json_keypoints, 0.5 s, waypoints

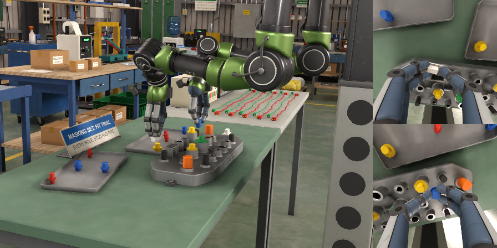R 410 -78 109, 0 -8 -100, -1 -100 8, 8, tips 0 -13 144, 12 11 146, -12 13 146. L 444 143 108, 0 4 -100, 13 -99 -4, 15, tips 0 16 145, 12 -19 146, -12 -12 145. Base. Camera -223 1313 430, 43 -88 -22, -90 -44 3
{"right": {"points": [409.3, -67.7, 228.5, 409.9, -63.9, 107.8, 409.6, -91.5, 110.1], "thumb": [0.0, -12.9, 144.2], "index": [11.5, 11.1, 145.8], "middle": [-11.5, 12.6, 145.6]}, "left": {"points": [443.6, 137.5, 227.7, 445.9, 125.3, 107.1, 441.4, 159.8, 108.6], "thumb": [0.0, 16.5, 144.8], "index": [11.5, -18.6, 146.4], "middle": [-11.5, -12.2, 145.4]}, "base": [0.0, 0.0, 0.000]}

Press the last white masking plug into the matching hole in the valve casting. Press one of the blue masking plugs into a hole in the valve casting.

{"right": {"points": [358.9, -29.1, 216.6, 358.9, -28.2, 96.2, 358.9, -48.1, 97.7], "thumb": [0.0, -7.3, 142.3], "index": [11.5, 6.1, 143.8], "middle": [-11.5, 8.3, 144.1]}, "left": {"points": [400.3, 120.0, 221.7, 402.0, 115.3, 101.4, 395.8, 134.3, 102.3], "thumb": [0.0, 9.9, 142.6], "index": [11.5, -13.7, 144.8], "middle": [-11.5, -9.7, 144.5]}, "base": [-0.2, 0.1, 0.000]}
